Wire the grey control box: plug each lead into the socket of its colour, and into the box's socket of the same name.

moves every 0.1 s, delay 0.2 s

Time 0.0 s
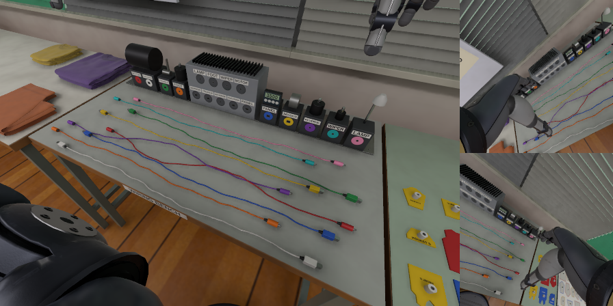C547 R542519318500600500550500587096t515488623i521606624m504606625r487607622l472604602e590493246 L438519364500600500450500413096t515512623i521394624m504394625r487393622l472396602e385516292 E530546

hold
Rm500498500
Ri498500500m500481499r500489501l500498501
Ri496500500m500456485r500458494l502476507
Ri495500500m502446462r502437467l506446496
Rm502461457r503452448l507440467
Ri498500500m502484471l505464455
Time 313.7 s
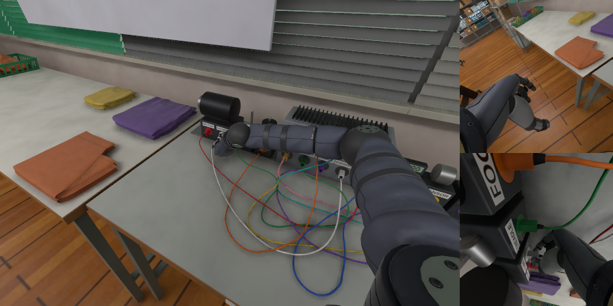C538 R491615422463510592497599488000t512539623i515562626m507545563r490543556l478542551e572567340 L369554262516597520578501437051t515498624i515408625m506457574r490460566l479461559e374552169 E469538

R500499501t506524489i506470486m500500502r500499501l501499501
R500499501t504506498i502487496m499499507r500498505l501499503
Rt503493501i500501499r500498508l500498504
Rt503492502i500503500m499500508l501498506
Rt503492502m500500505r500499505
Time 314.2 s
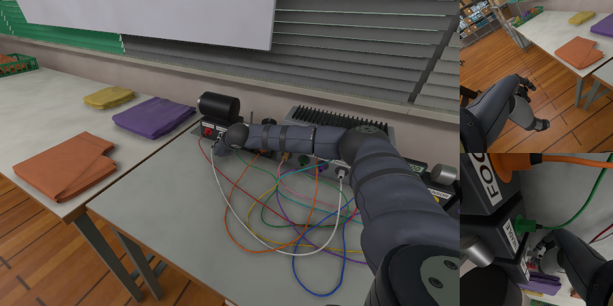C538 R491615421464510593498599488001t513537623i515562626m506544567r490541560l478541553e571567340 L369554262516597520578501437051t515498624i515408625m506457574r490460566l479461559e374552168 E469538

R500499500t500496501r500500502l500499504
Rm500500502l500500502
hold
Rt500501500
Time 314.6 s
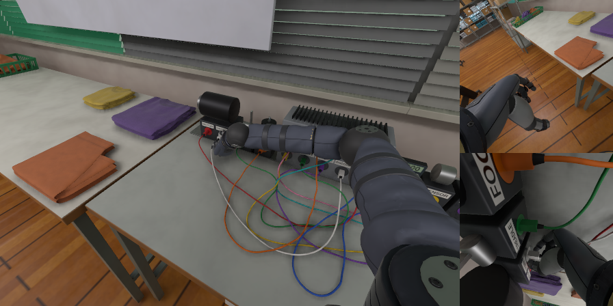C538 R491614422464509593498599489010t515529625i515565626m506543574r490541566l479539560e571567340 L369554262516597520578501437051t515498624i515408625m506457574r490460566l479461559e374552169 E469538

R499500499i500498499
hold
Ri499498500
Ri499498500
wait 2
R503498492t500498499i500500499
R507496484500499500500t500497499i500501499
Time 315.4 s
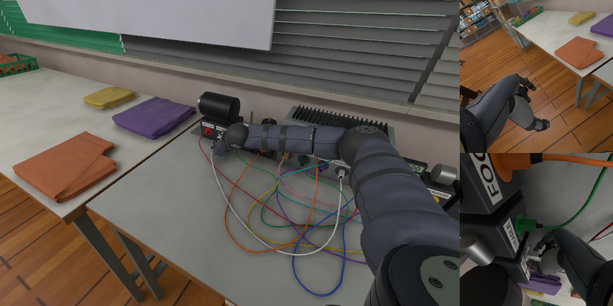C538 R491615421464509593498599489009t515530625i515565626m506543574r490541566l479539560e571567340 L369554262516597520578501437051t515498624i515408625m506457574r490460566l479461559e374552168 E469538

R506491481502497497500t500488500i500510500
R503486481503494494500t500481500i500521499
R502485484504490492500t500476500i500525500
R503485486505487490500i500516500
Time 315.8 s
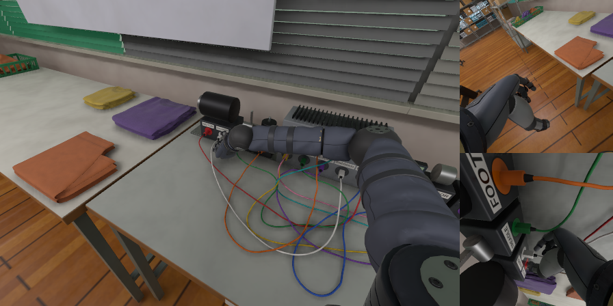C538 R492612415461509592501600491020t515522624i515571625m506543575r490541566l479539560e575566339 L369554262516597520578501437051t515498624i515408625m506457574r490460566l479461559e374552169 E469538

R505485486505487489500
R506483486506487488500
R507481486506486488500
R507481486505486489500
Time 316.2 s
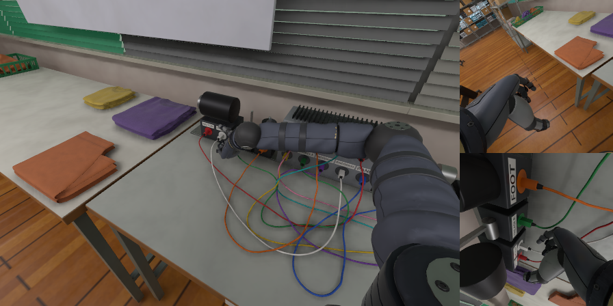C538 R494604407444510582519598501051t515502624i515592625m506543575r490541566l479539560e583561335 L369554262516597520578501437051t515498624i515408625m506457574r490460566l479461559e374552169 E469538

R508481486505487489500
R509480486506487488500
R510479485506486488500
R511479485506486489500
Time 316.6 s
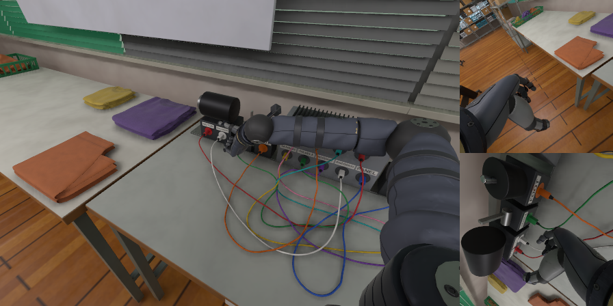C538 R496597402432514572533594513051t515501624i515592625m506543575r490541566l479539560e589558332 L369554262516597520578501437051t515498624i515408625m506457574r490460566l479461559e374552169 E469538

R511479485506487489500
R511479486505487489500
R512480486505486488500
R512480485506486488500
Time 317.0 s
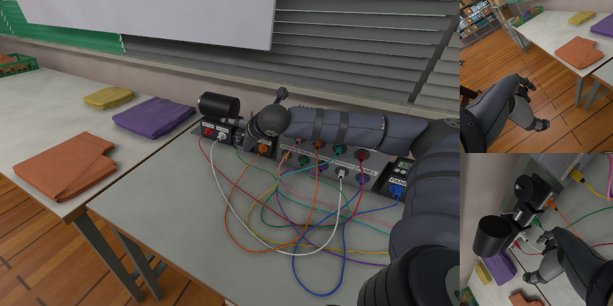C538 R500588394422521559544585529051t515501624i515592625m506543575r490541566l479539560e596555327 L369554262516597520578501437051t515498624i515408625m506457574r490460566l479461559e374552169 E469538

R512480485506486489500
R513480486506486489500
R513481486506487488500
R513482486505487488500
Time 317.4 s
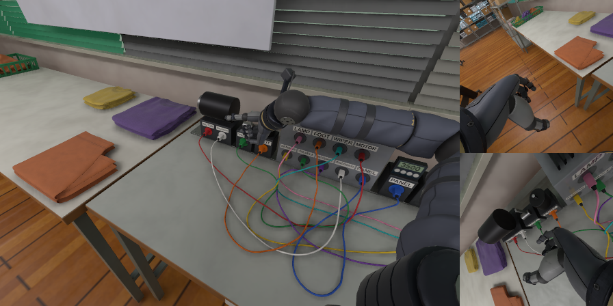C538 R506579387415532542550572547051t515501624i515592625m506543575r490541566l479539560e605554319 L369554262516597520578501437051t515498624i515408625m506457574r490460566l479461559e374552169 E469538

R513483486505486489500
R513483486506486489500
R513484487506486488500
R512485487505486488500
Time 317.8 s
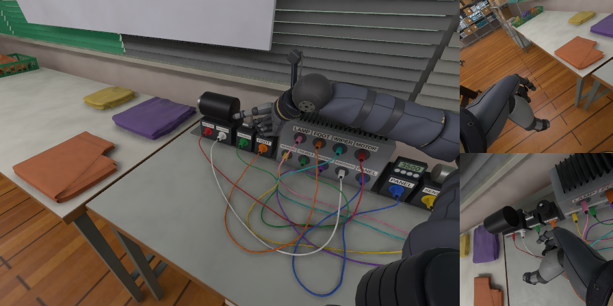C538 R511573381414542530551561561051t515501624i515592625m506543575r490541566l479539560e608554315 L369554262516597520578501437051t515498624i515408625m506457574r490460566l479461559e374552169 E469538

R512486487505487489500
R512486488506487489500
R512487488506486488500
R512488488506486488500
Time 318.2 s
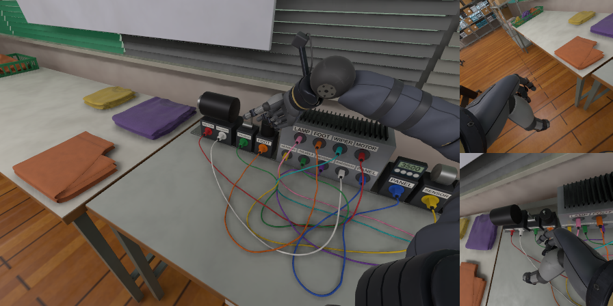C538 R517567375418555517547546575051t515501624i515592625m506543575r490541566l479539560e612554311 L369554262516597520578501437051t515498624i515408625m506457574r490460566l479461559e374552169 E469538

R511490489505486489500
R510490489505486489500
R510490490506487488500
R510491490506487488500
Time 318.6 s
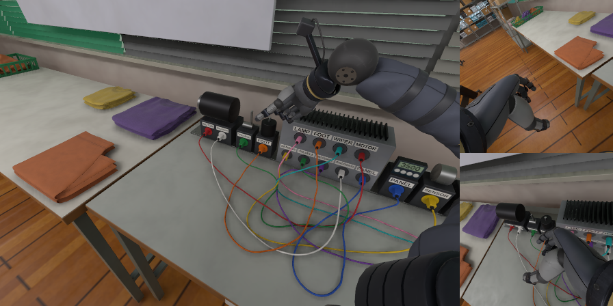C538 R522562369426568506536532587051t515501624i515592625m506543575r490541566l479539560e613555309 L369554262516597520578501437051t515498624i515408625m506457574r490460566l479461559e374552169 E469538

R509492491505486489500
R508493492505486489500
R508494492506486488500
R507494492506487488500
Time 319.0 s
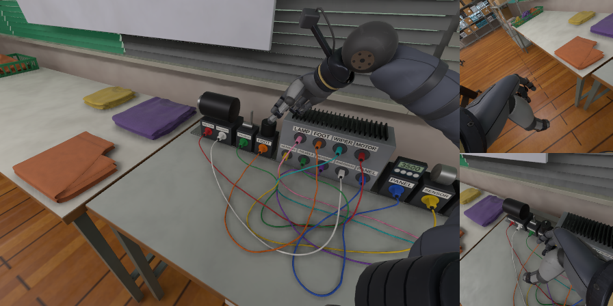C538 R527559365439579498522519596051t515501624i515592625m506543575r490541566l479539560e614555308 L369554262516597520578501437051t515498624i515408625m506457574r490460566l479461559e374552169 E469538

R506494493505487489500
R504494495505486489500
R503494495506486489500
R503494496506487489500
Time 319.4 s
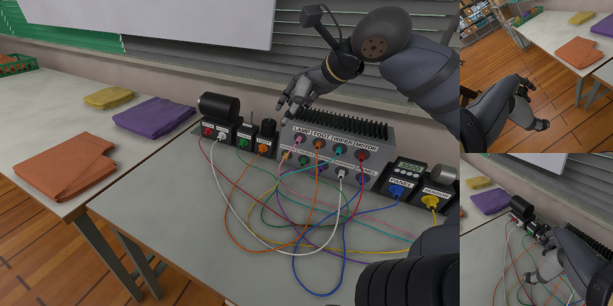C538 R531556361456590494502508600051t515501624i515592625m506543575r490541566l479539560e614554308 L369554262516597520578501437051t515498624i515408625m506457574r490460566l479461559e374552169 E469538

R502493496505487489500
R501493497504489490500
R501495499503493494500
hold
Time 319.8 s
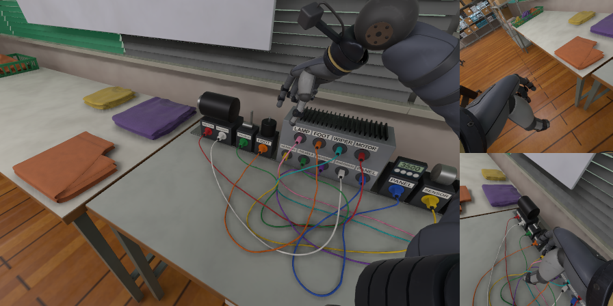C538 R532554360471595494485501599051t515501624i515592625m506543575r490541566l479539560e612553310 L369554262516597520578501437051t515498624i515408625m506457574r490460566l479461559e374552169 E469538

hold
hold
hold
hold
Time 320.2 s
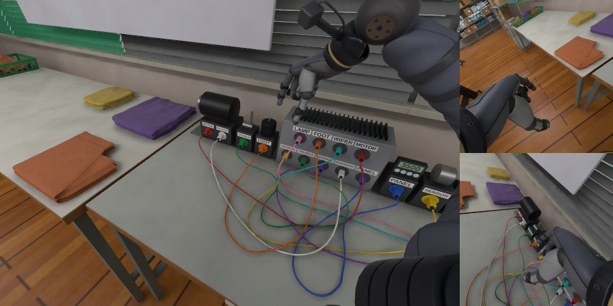C538 R532553359474597495481500598051t515501624i515592625m506543575r490541566l479539560e611552311 L369554262516597520578501437051t515498624i515408625m506457574r490460566l479461559e374552169 E469538

hold
R501500500
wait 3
E492498
E468495
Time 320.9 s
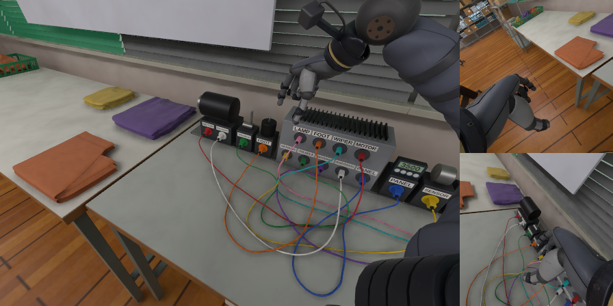C538 R533553359474596495482500598051t515501624i515592625m506543575r490541566l479539560e612552311 L369554262516597520578501437051t515498624i515408625m506457574r490460566l479461559e374552169 E469538

E435490
E406486
E392485
E400486
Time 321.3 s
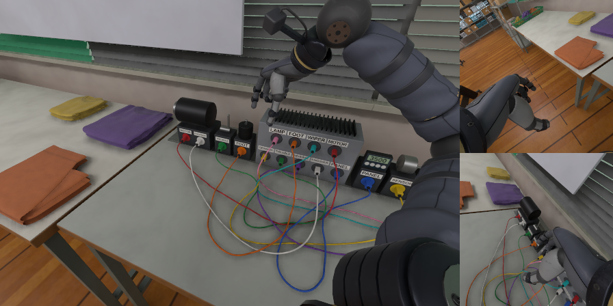C536 R504554363476596490461500592051t515501624i515592625m506543575r490541566l479539560e591553333 L365555232511597523589501455051t515498624i515408625m506457574r490460566l479461559e390553143 E457536

E428490
hold
hold
hold
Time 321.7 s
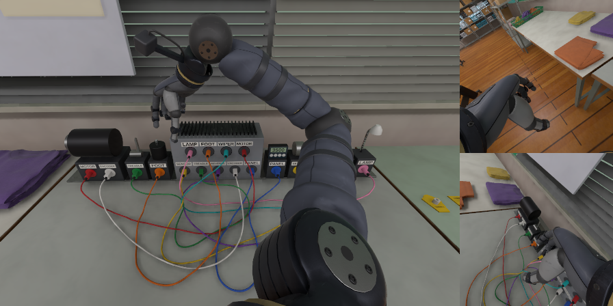C533 R459555357481596482432500574051t515501624i515592625m506543575r490541566l479539560e551554357 L371556187503597526599501488051t515498624i515408625m506457574r490460566l479461559e425554111 E437533

hold
hold
hold
hold
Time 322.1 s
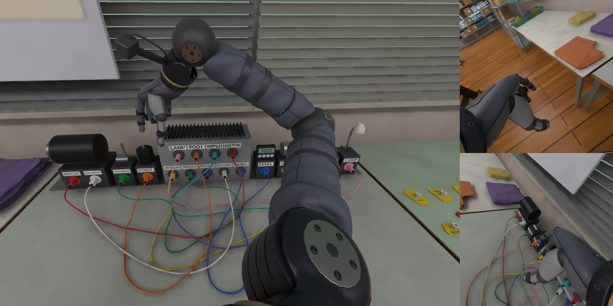C533 R454555355481596482430500571051t515501624i515592625m506543575r490541566l479539560e547554359 L373556183502597526600501491051t515498624i515408625m506457574r490460566l479461559e429554109 E435533

hold
hold
hold
hold
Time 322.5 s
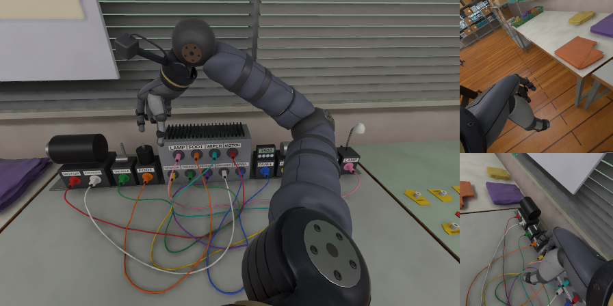C533 R454555355481596482430500571051t515501624i515592625m506543575r490541566l479539560e547554359 L373556183502597526600501491051t515498624i515408625m506457574r490460566l479461559e429554108 E435533

hold
hold
hold
hold
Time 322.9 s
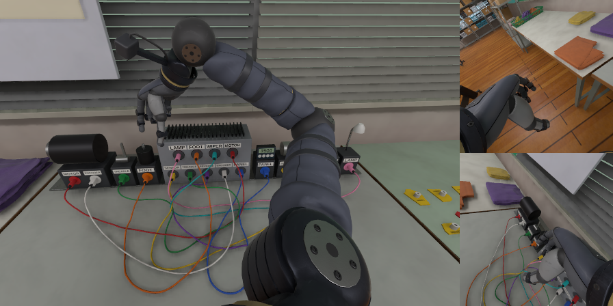C533 R454555355481596482430500571051t515501624i515592625m506543575r490541566l479539560e547554359 L373556183502597526600501491051t515498624i515408625m506457574r490460566l479461559e429554108 E435533

done
